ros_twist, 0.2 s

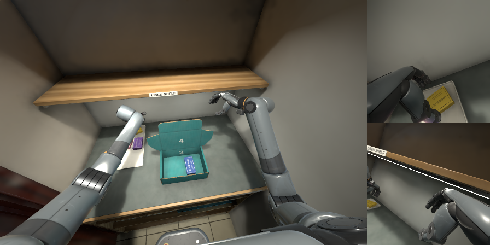R 627 -243 1124, 34 45 -83, 85 23 47, 52, tips 17 13 123, 27 81 125, 6 81 125, -16 81 121. L 752 245 927, 2 1 -100, -93 -37 -2, 69, tips 16 -4 124, 27 -89 125, 6 -90 124, -16 -89 121. Base. Camera 133 -11 1524, 71 -9 -70, -13 -99 0

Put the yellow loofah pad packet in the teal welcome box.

right_twist: {linear: {x: 0.000, y: 0.000, z: 0.000}, angular: {x: 0.00, y: 0.00, z: 0.00}}
right_gripper: {position: 0.052}
right_thumb: {thumb_x: 0.000, thumb_y: 0.000, thumb_z: 0.000}
right_index: {index_x: 0.000, index_y: 0.000, index_z: 0.000}
right_middle: {middle_x: 0.000, middle_y: 0.000, middle_z: 0.000}
right_ring: {ring_x: 0.000, ring_y: 0.000, ring_z: 0.000}
left_twist: {linear: {x: 0.044, y: 0.005, z: -0.018}, angular: {x: -0.01, y: 0.00, z: 0.06}}
left_gripper: {position: 0.069}
left_thumb: {thumb_x: 0.000, thumb_y: 0.000, thumb_z: 0.000}
left_index: {index_x: 0.000, index_y: 0.000, index_z: 0.000}
left_middle: {middle_x: 0.000, middle_y: 0.000, middle_z: 0.000}
left_ring: {ring_x: 0.000, ring_y: 0.000, ring_z: 0.000}
cmd_vel: {linear: {x: 0.000, y: 0.000}, angular: {z: 0.00}}
